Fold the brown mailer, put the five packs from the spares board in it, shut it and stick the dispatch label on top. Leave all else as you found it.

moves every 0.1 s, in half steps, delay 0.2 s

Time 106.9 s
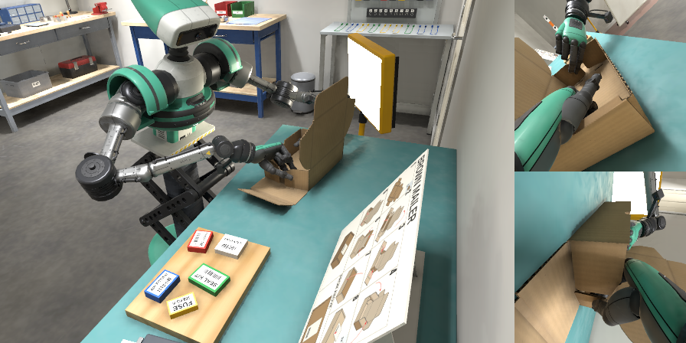C532 R516641475572559464550493587000t514540623i523550625m507552624r490543556l478541551e392619446 L540650519490598485556518581000t557396574i520469591m506466596r490468592l477467585e521628612

Li501501499
Li499501501
L503540503i498501502
L505528504497502503500i497500503
L506516507500502500500i497500503
L506504507503500499500
L507498505i500502498r501500499
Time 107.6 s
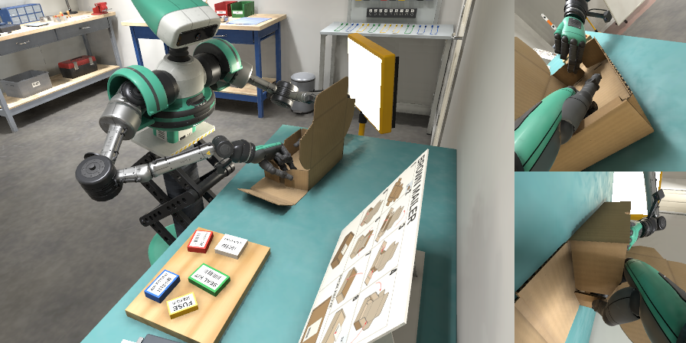C532 R516641475572559464549493587000t514540623i523550625m507552624r490543556l478541551e392619446 L541650520491599488557515580000t557397575i518468595m506466596r490468593l477467585e521628612

L504498502497500501500i502502496
hold
L502500501i502500498
Li501500498r499500500
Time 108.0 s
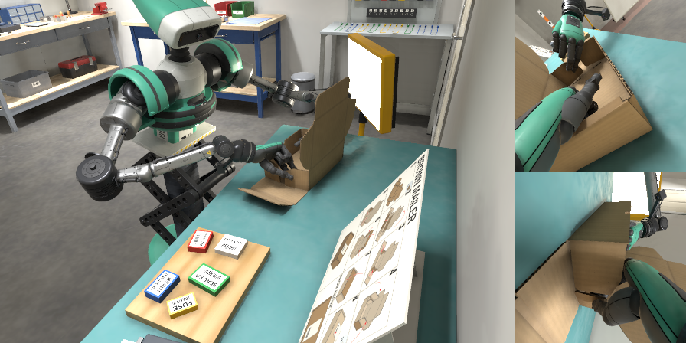C532 R516641475572559464550493587000t514540623i523550625m507552624r490543556l478541551e392619446 L541649521491599489557514581000t557397575i519469593m506466596r491468592l477467585e522627612

Li501500495m500501493r500501493l501501494
Li499501494r500502492
Li498501493r500503491l500501495
Li497501493r500503490
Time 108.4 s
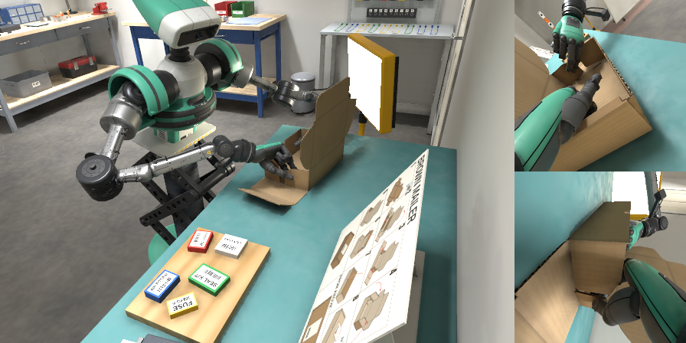C532 R516641475572559464550493587000t514540623i523550625m507552624r490543556l478541551e392619446 L541649521491599488557515581000t557397575i520469589m506466590r491468587l477468581e521627612

Li499500495r500502491
Li501499500r500502494
hold
hold
hold
